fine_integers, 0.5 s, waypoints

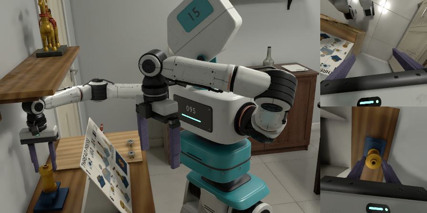R 584 -363 154, 0 -1 -100, 86 -51 0, 55. L 411 159 358, 0 0 -100, 0 100 0, 128. Base. Camera 892 840 810, -55 -76 -35, -80 60 -6
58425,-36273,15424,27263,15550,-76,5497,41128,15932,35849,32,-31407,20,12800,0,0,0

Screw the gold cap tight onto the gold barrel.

58315,-36226,15455,28950,12215,47,6495,41080,15923,35876,35,-31410,22,12800,-21,-5,0
